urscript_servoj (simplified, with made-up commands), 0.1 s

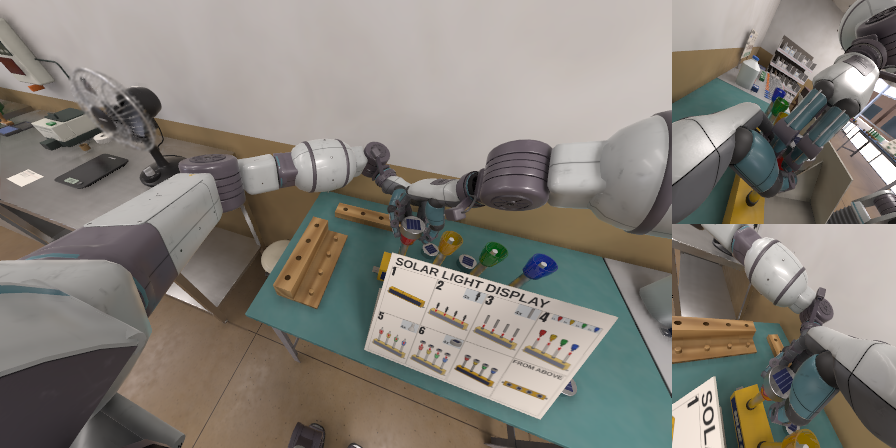R joints 130 43 -123 126 63 -38 52, 577 -30 263, 0 0 -100, 70 72 0, 64, tips 21 16 153, 33 100 155, 9 101 154. L joints 85 31 -82 77 143 -79 -21, 586 -24 223, -88 -19 -44, -21 98 0, 22, tips 22 -28 153, 23 -84 155, 9 -56 79. Torso joints 520. Base. Camera 159 27 691, 62 23 -75, 35 -94 0
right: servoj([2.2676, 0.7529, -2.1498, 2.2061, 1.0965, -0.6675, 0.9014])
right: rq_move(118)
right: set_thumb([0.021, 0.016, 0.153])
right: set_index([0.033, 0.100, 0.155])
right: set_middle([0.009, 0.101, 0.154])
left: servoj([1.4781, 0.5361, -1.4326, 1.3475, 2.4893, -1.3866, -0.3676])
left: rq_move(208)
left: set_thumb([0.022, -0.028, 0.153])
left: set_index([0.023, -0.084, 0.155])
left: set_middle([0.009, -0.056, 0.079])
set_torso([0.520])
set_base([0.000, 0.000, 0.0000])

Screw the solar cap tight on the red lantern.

right: servoj([2.3254, 0.7315, -2.2365, 2.1538, 1.3308, -0.4943, 0.5498])
right: rq_move(117)
right: set_thumb([0.022, 0.016, 0.153])
right: set_index([0.034, 0.100, 0.155])
left: servoj([1.4765, 0.5333, -1.4337, 1.3434, 2.4897, -1.3880, -0.3684])
left: rq_move(240)
left: set_thumb([0.026, -0.055, 0.146])
left: set_index([0.026, -0.060, 0.147])
left: set_middle([0.009, -0.055, 0.080])
set_base([0.000, 0.000, -0.0002])
